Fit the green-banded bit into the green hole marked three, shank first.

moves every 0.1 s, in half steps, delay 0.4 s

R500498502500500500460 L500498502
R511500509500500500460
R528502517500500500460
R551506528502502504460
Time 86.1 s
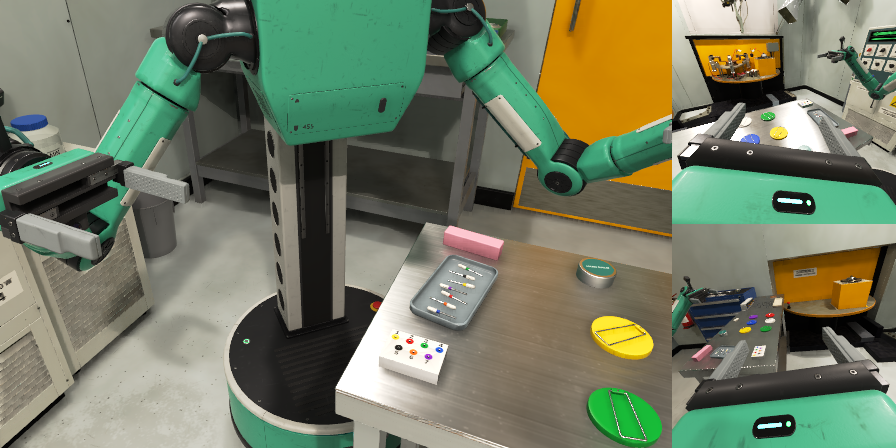C531 R458557348592507462462493408110e390616435 L625559399422508438440520577110e628611495

R570508536505504508460
R588512547507504511461e503498492
R599516555510506515500e508496481
R603520561512508519500e515492468
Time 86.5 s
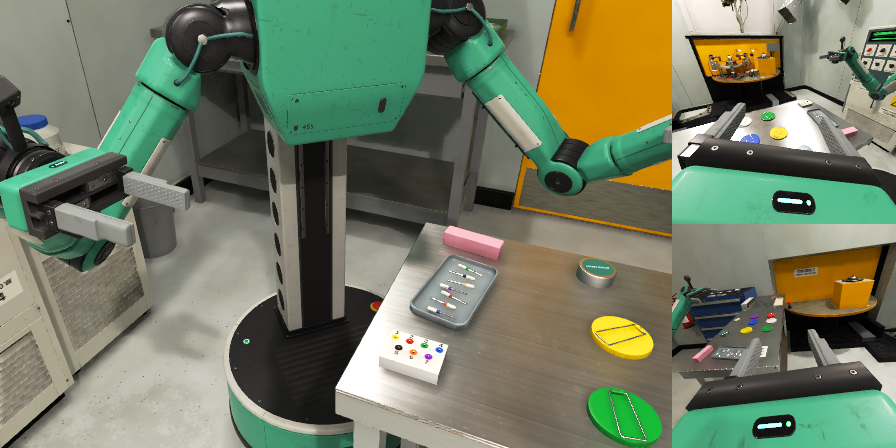C531 R462558350592508462462494408059e391616436 L625559399422508438440520578110e628611495

R604524563512508521500e527494457
R604526565512508521500e548500446
R602528565512508521500e570506442
R600532565514508521500e588510442
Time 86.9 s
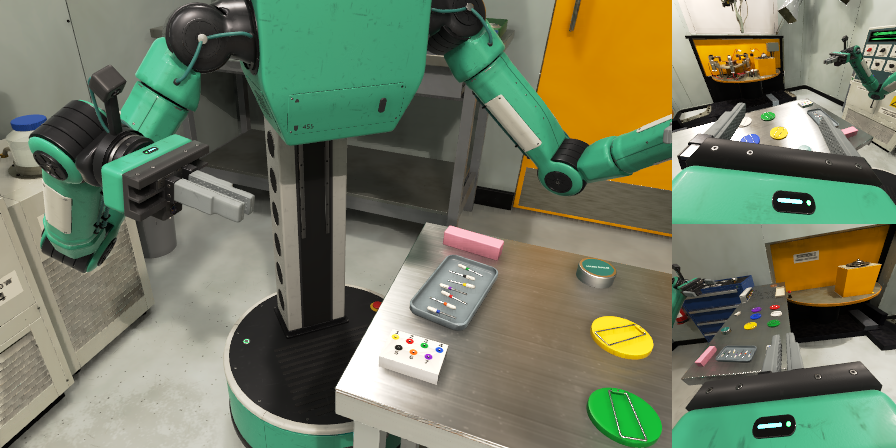C531 R482561359589519459459496409008e391616434 L625559399422508438440520577110e628611495

R598534566514508521500e603512446 L498498502
R596538566514508521500e613512453
R594542568515508523500e623512462
R592550568515508525500e626510476
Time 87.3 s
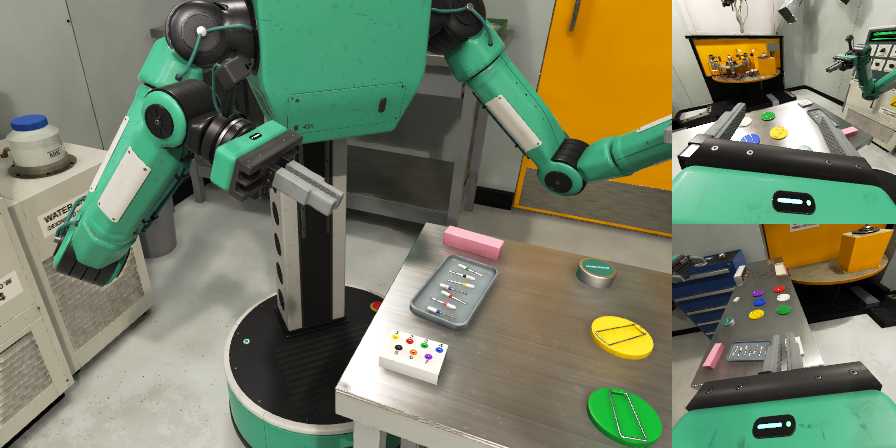C531 R505568372582536456454498411008e401616424 L625559399422508438440520578110e628611495

R590554566517508524500e610496472
R582560563517508524500e575470453
R571570556515508525500e554456446
R555572544512506519500e531458452
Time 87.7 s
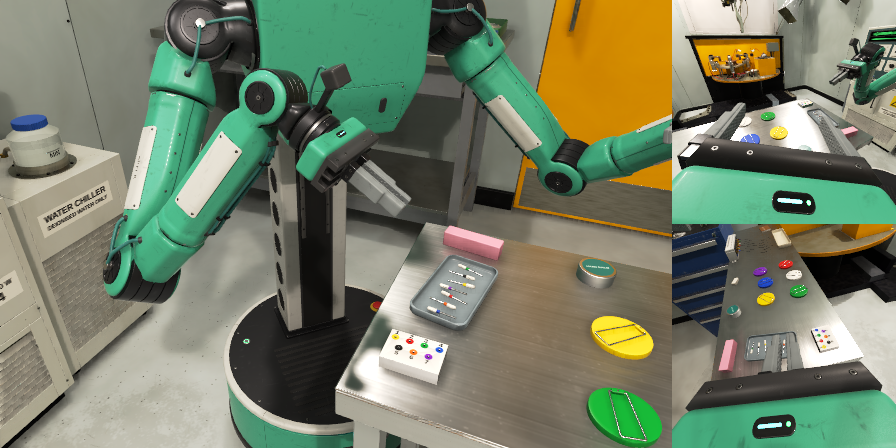C531 R526577386573553456448500414008e424619414 L625559399422508438440520578110e628611495

R538566532507504509500e502466466
R522554520e487476477
R509538509e481486488
R502522504502498500500e487492493
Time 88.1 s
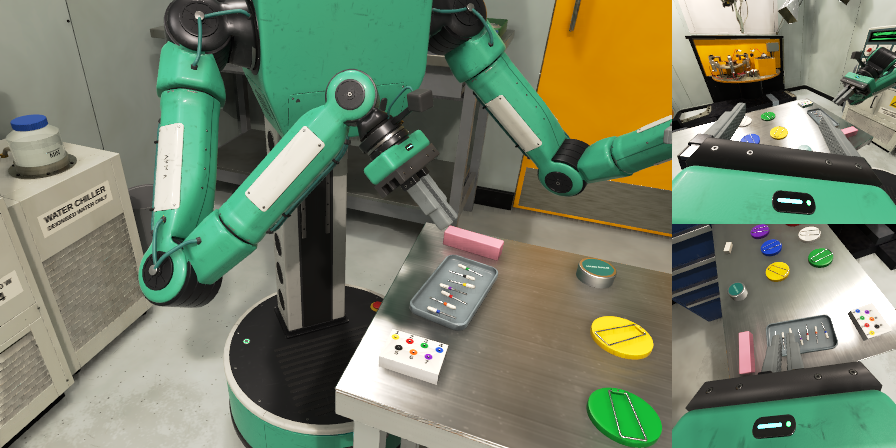C531 R544591398559569458443499418008e443614405 L626559399422508438440520577110e628611495

hold
hold
hold
hold
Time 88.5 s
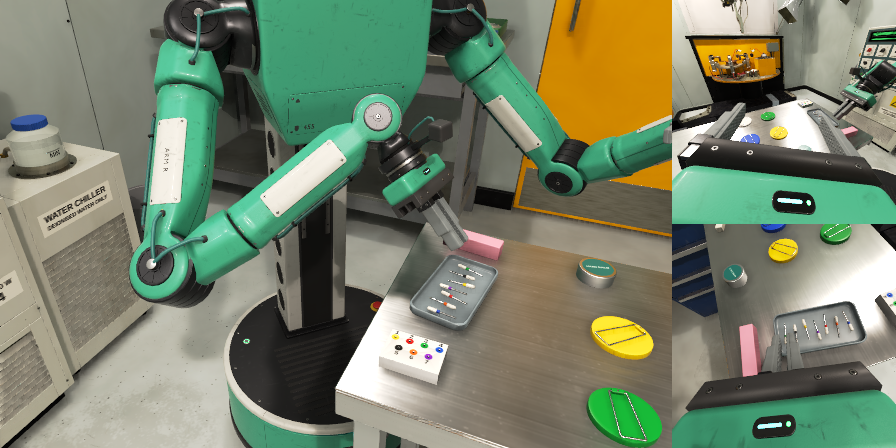C531 R548601402556572459441500419008e442609400 L625559399422508438440520577110e628611495

hold
R496498500
hold
R496498500
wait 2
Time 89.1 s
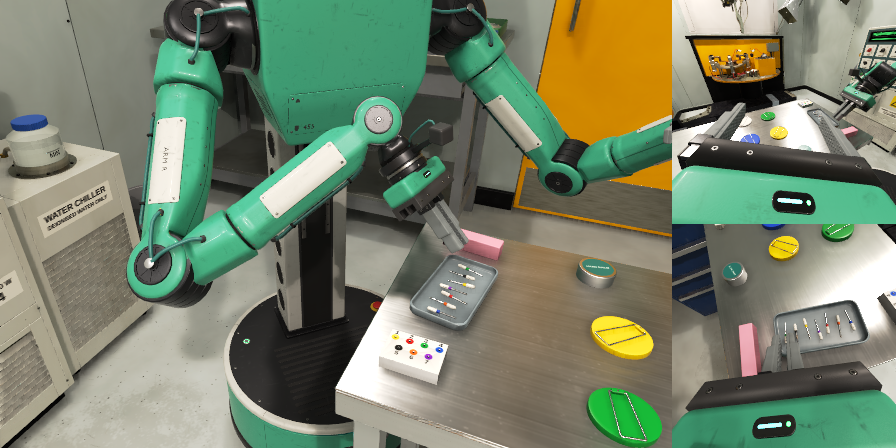C531 R548602402557572460442500419008e441609400 L626559399422508438440520577110e628611495

R500500500
R509510493
R517522486500498500500
R513522489
R505518493
R502510500
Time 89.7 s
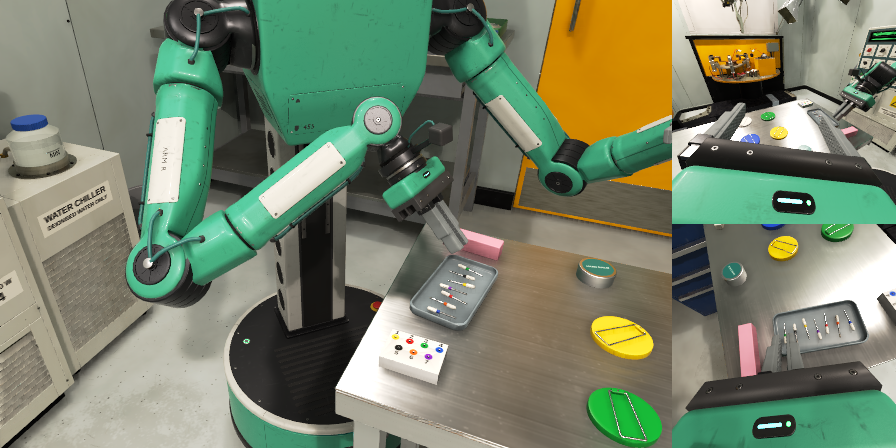C531 R549602401557572460442500419008e441609400 L625559399422508438440520577110e628611495

R500508502
R498506502
R498506502
R498504502
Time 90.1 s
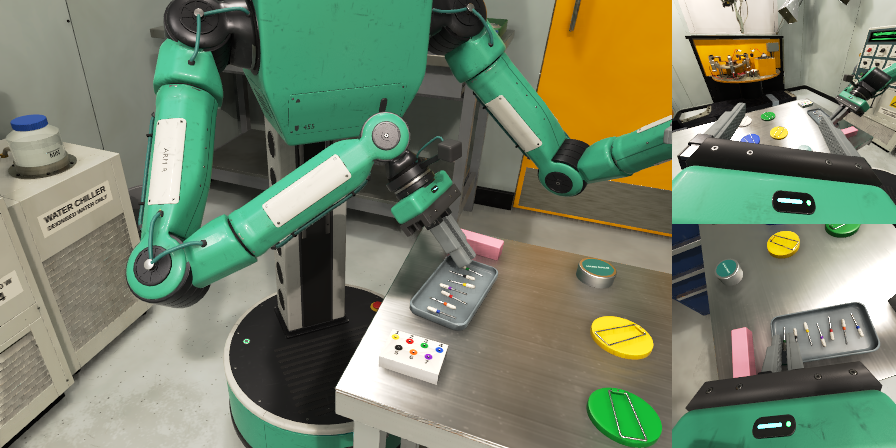C531 R551607399557572460443500418008e441610401 L625559399422508438440520577110e628611495

hold
hold
R498500500500500500492
hold
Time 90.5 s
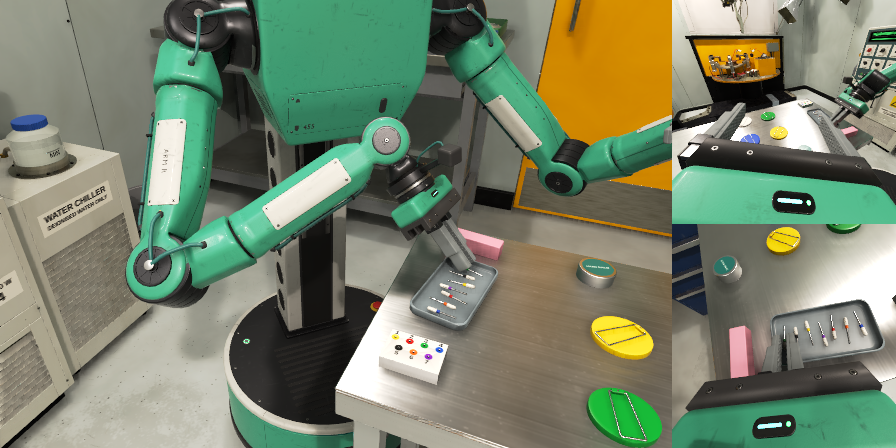C531 R552609399557572460443500418008e440610401 L625559399422508438440520577110e628611495

hold
hold
hold
hold
R498488502
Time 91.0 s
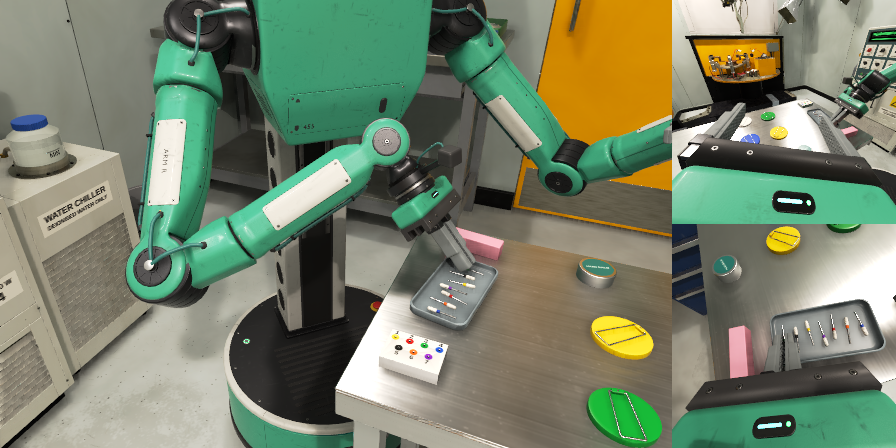C531 R552609399557572460443500418004e440610401 L625559399422508438440520577110e628611495

R496476500500498502500
R493462495497492508500
R490456487494486519500
R490460481491476529500
R490468479488468538500e521412435
R487474475487466544500e517396432
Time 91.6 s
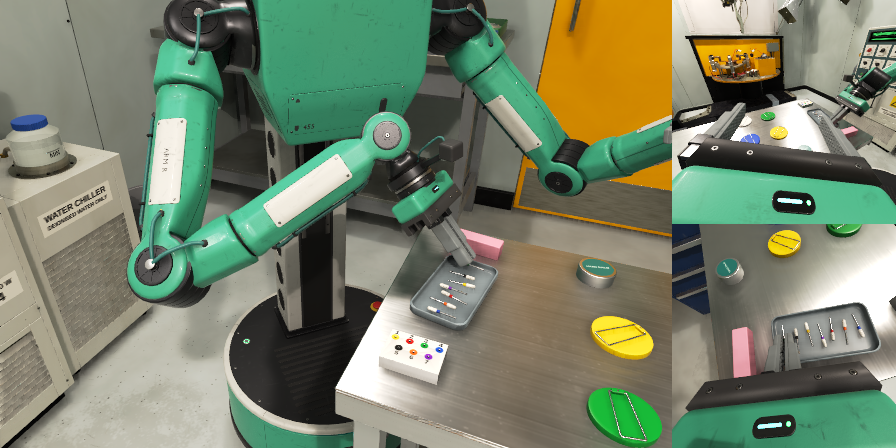C531 R551606399556573461444499417004e441610400 L626559399422508438440520577110e628611495

R485476472489466546500e518400444
R480478468489464546500e512392448
R478482466487464546500e511400456
R478484464487464544500e510404467
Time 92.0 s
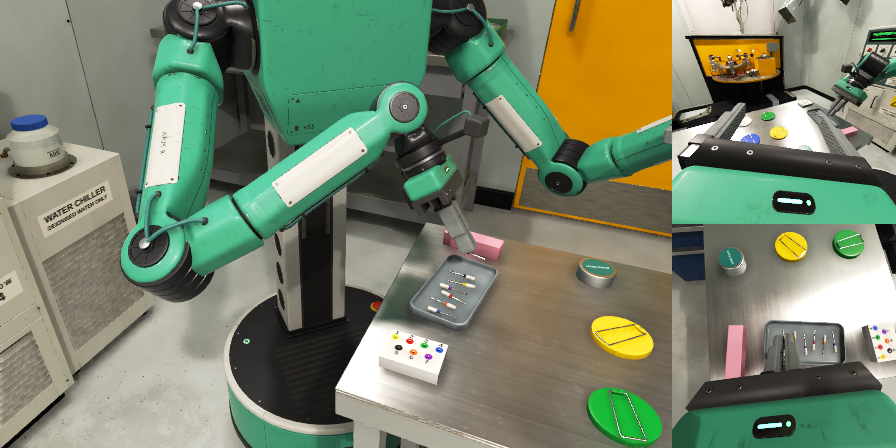C531 R550598395546582465462482409004e445596390 L626559399422508438440520577110e628611495

R478486462489464544500e511400473
R475486460487464544500e507388475
R475490460487464544500e512388483
R475492458487464544500e515402490
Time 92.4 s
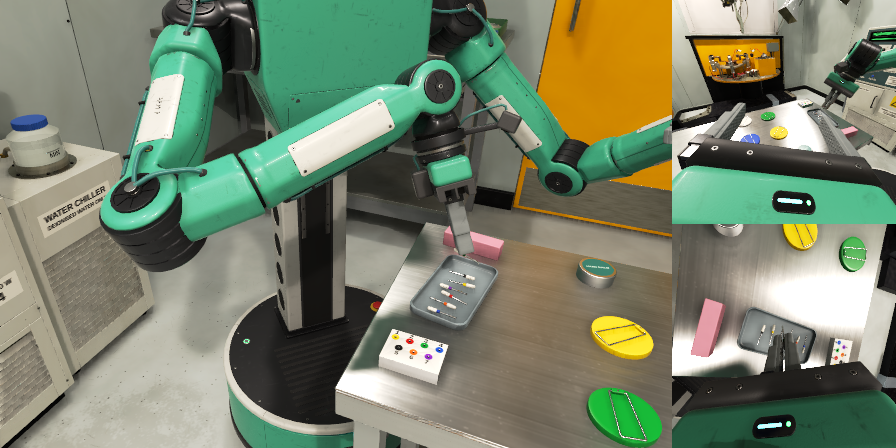C531 R546594388525591467496467406004e448574379 L625559399422508438440520577110e628611495

R473494459489464546500e518414496
R473496459489464546500e522422502
R473498461487466544500e521434504
R474502463487464544500e525434507
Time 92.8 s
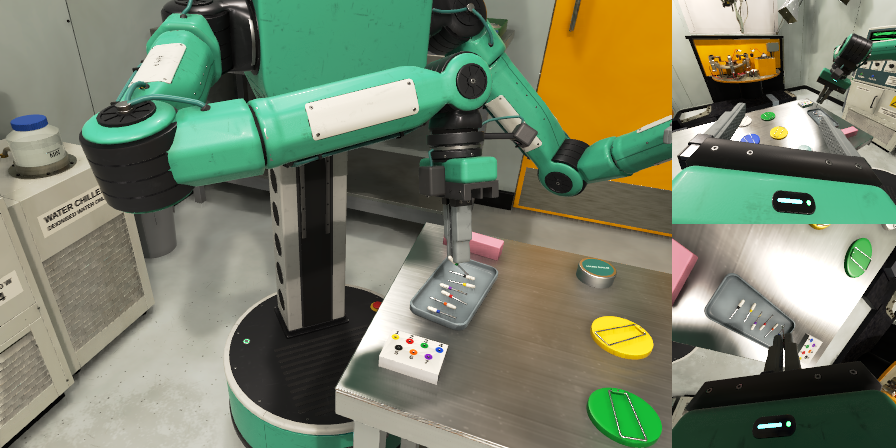C531 R541592379504593462533463413004e450551373 L625559399422508438440520577110e628611495

R476504464487464544500e529448509
R476504464487464544500e523460507
R477508470488468540500
R479510472490472535500
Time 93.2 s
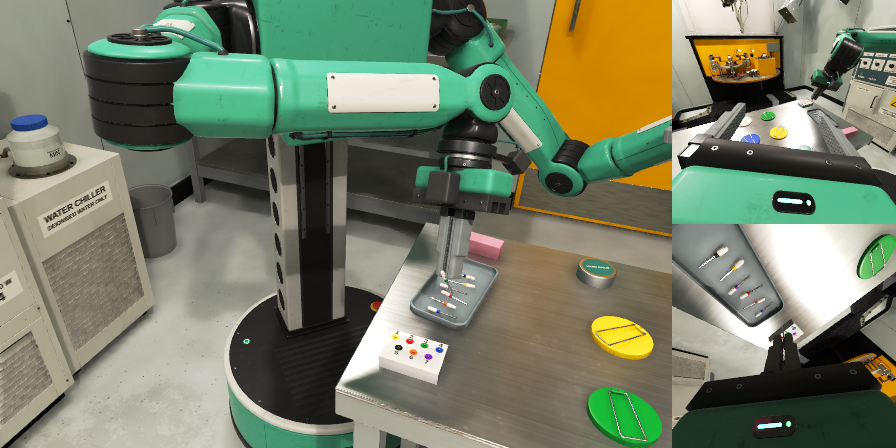C531 R536592370485587453565473429004e454534373 L626559399422508438440520577110e628611495

R481514476491476529500
R486514479494486517500
R488516483497494506500
R493512491500498502500
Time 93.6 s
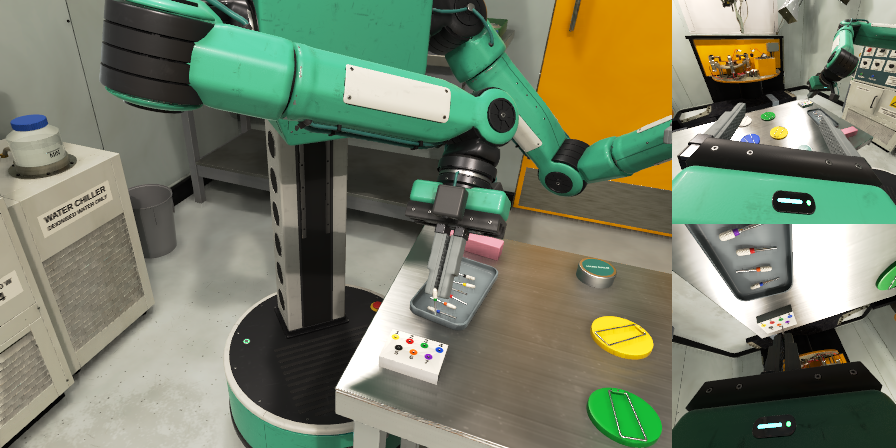C531 R531594363473576441586492450004e459525375 L626559399422508438440520577110e628611495

hold
hold
hold
hold
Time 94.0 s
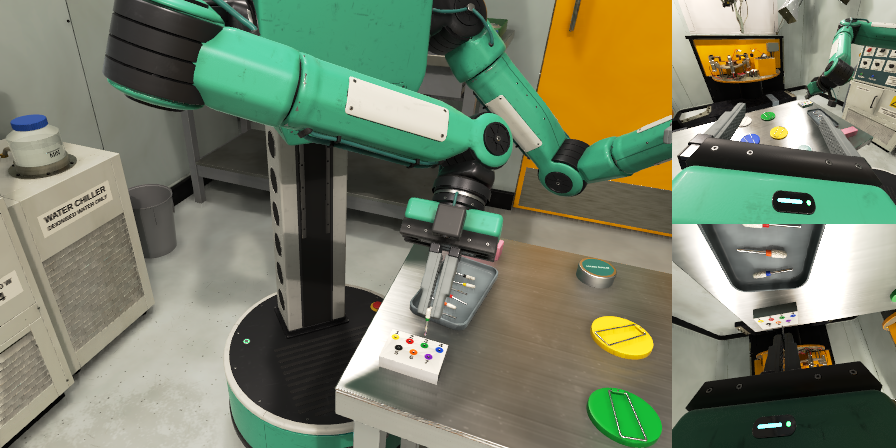C531 R529597359471571436591500459004e461525375 L626559399422508438440520577110e628611495

R498506500500500498500
R498512500502500496500
R498512498
R498506500502500498500
R498502502
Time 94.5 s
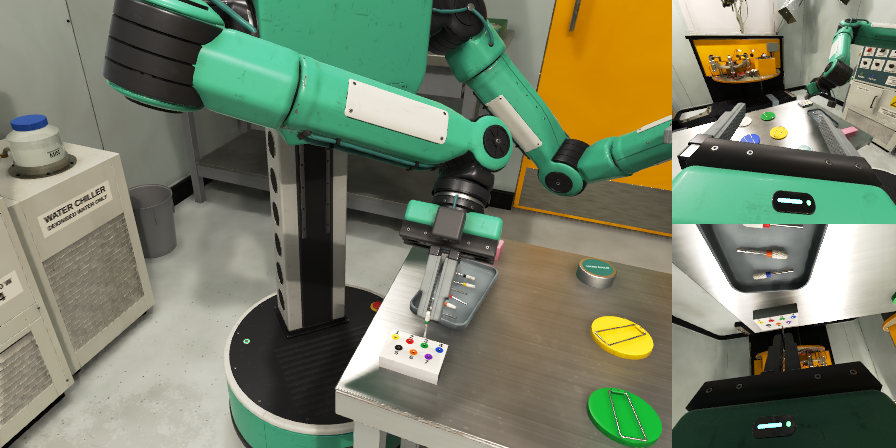C531 R529598359471571436591500459004e460525375 L626559399422508438440520577110e628611496

R498500502
hold
hold
R498502500
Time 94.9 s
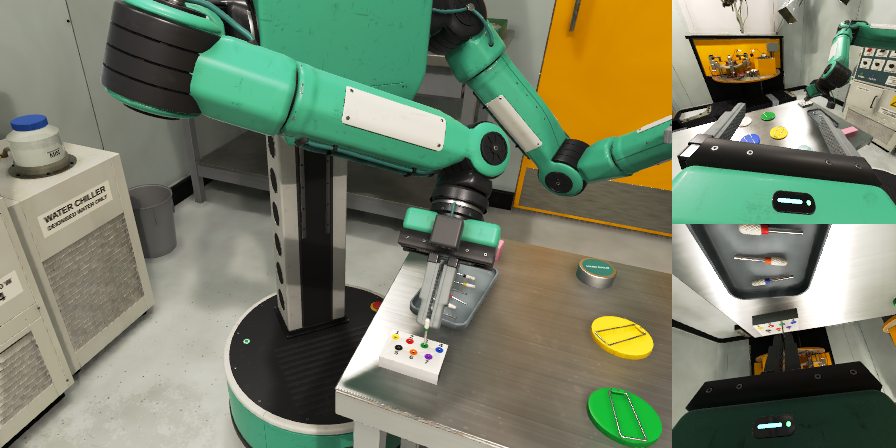C531 R529600358472572437591499459004e460527375 L625559399422508438440520577110e628611496

R498504500
R498504500
hold
hold
hold
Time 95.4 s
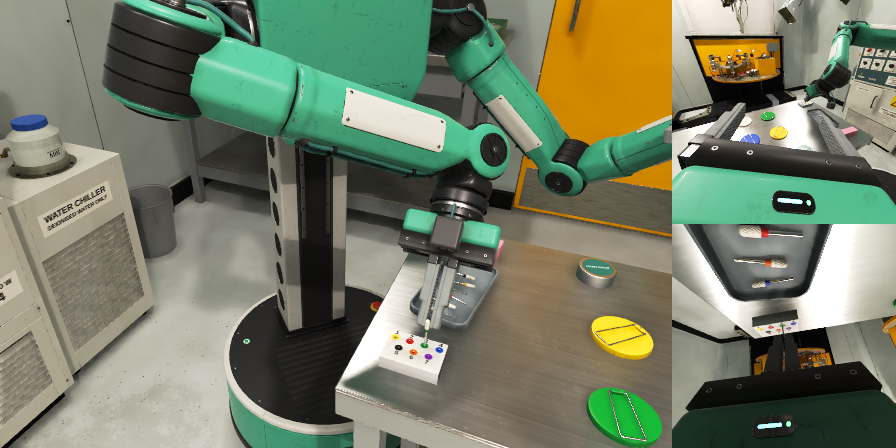C531 R529601358472572437591499459004e460527375 L625559399422508438440520577110e628611495

R498502500
R498506500
R498510502
R498508502
R496504500
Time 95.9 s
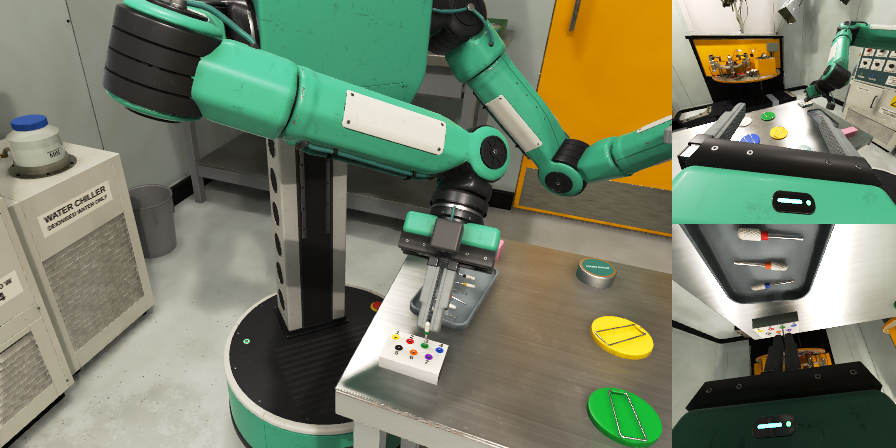C531 R529601358472572437591499459004e460527375 L625559399422508438440520577110e628611495

R496502500
hold
hold
R498500502500500500511
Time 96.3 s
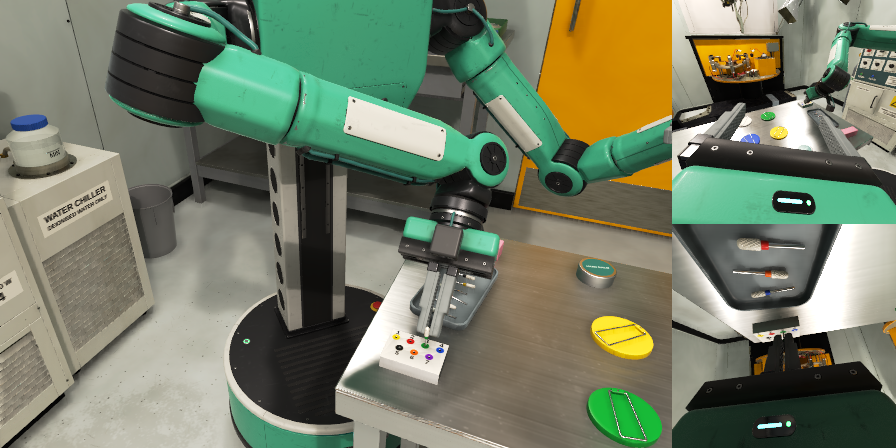C531 R529603358472572437591499459004e461529375 L626559399422508438440520577110e628611495

hold
hold
hold
R498496502500500498518
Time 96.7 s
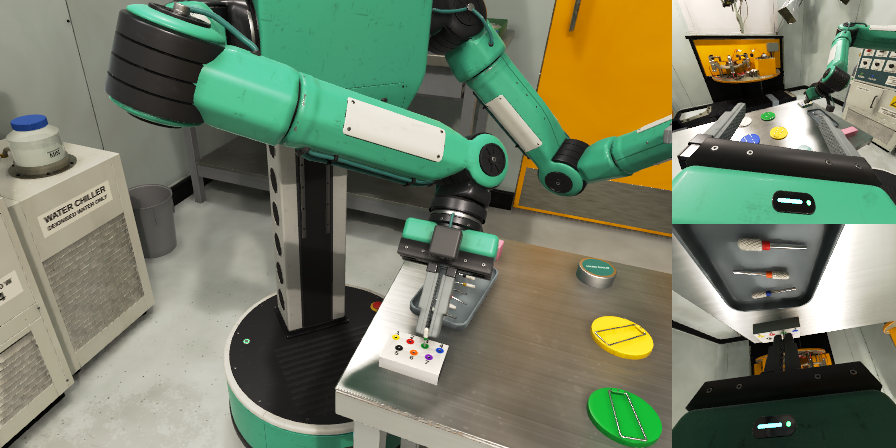C531 R529604358472572437591499459004e460529375 L625559399422508438440520577110e628611495

R501484510
R506466521500500500522
R514440539e521452512
R518418550e529420521
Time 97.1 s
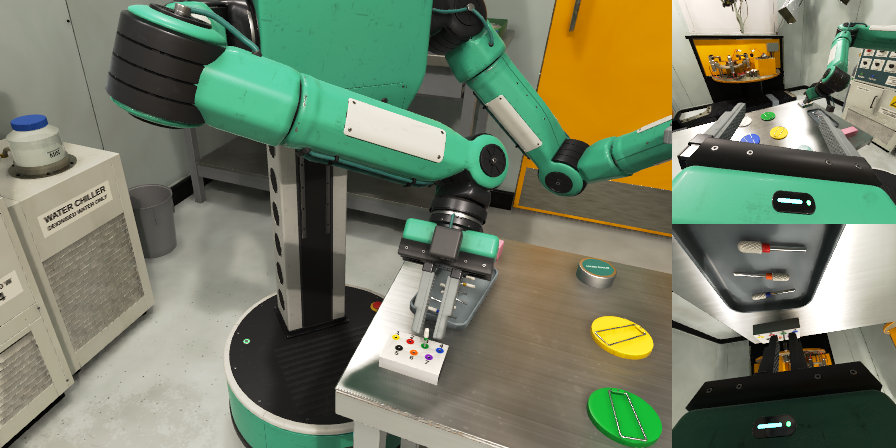C531 R529604358472572437591499459025e461529375 L626559399422508438440520577110e628611495

R518410552e532402531
R515414547e530402537
R510438531e522422534
R504462518e512454521
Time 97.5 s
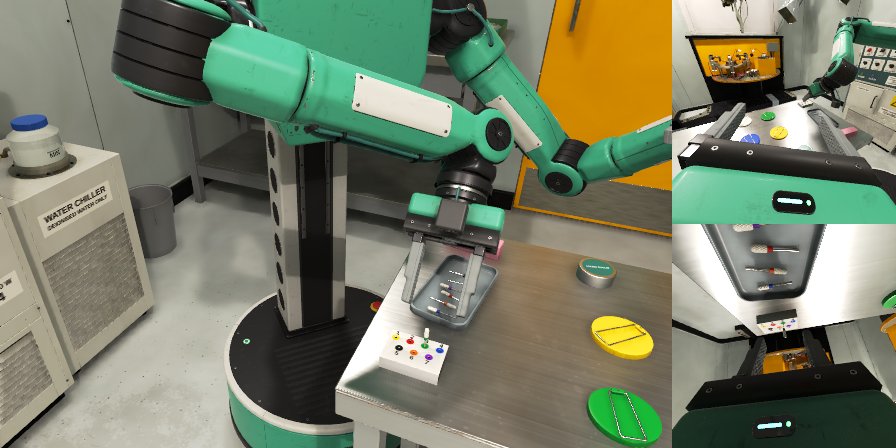C531 R532595364472572437591499459055e462524376 L625559399422508438440520578110e628611496

R499482508
R498494502
hold
hold
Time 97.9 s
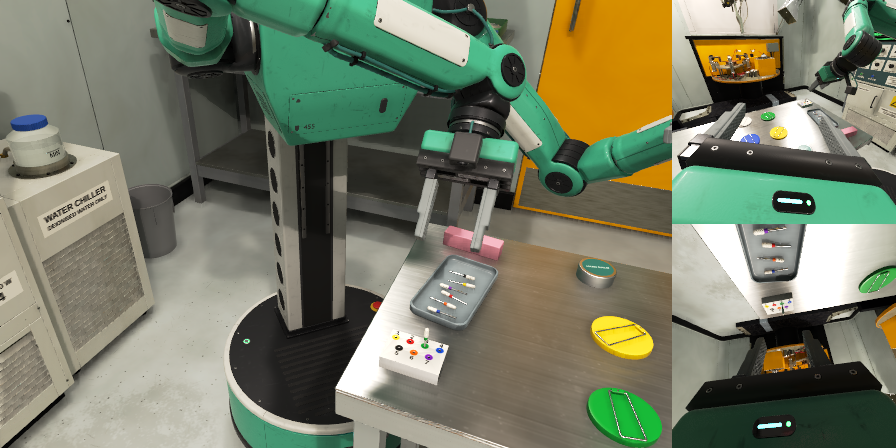C531 R535579372472572437591499459055e468504383 L626559399422507438440520578110e628611495

hold
hold
hold
hold
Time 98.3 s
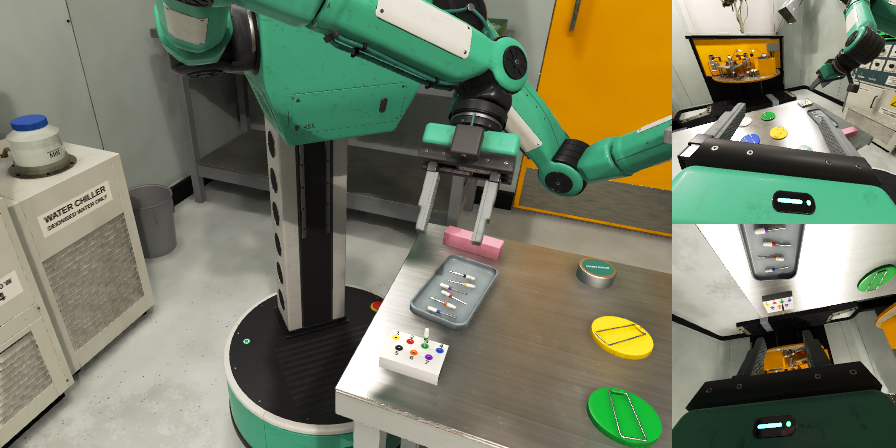C531 R536578373472572437591499459055e469502384 L625559399422508438440520578110e628611495

hold
hold
hold
hold
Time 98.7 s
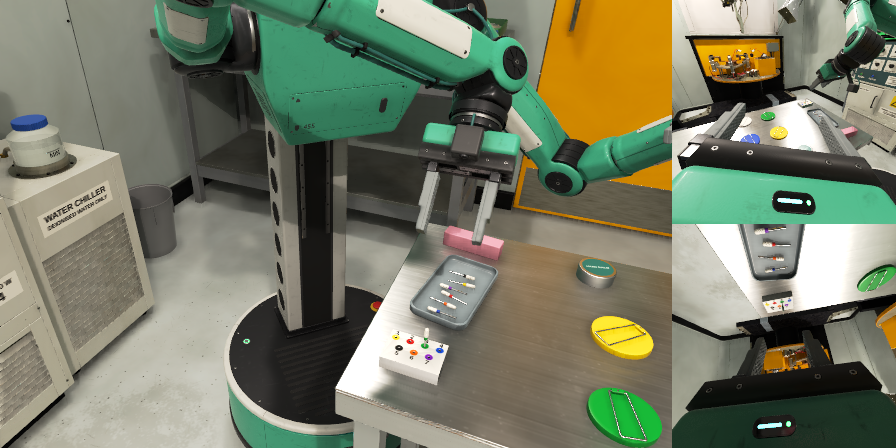C531 R536578373472572437591499459055e469502384 L625559399422508438440520577110e628611496

hold
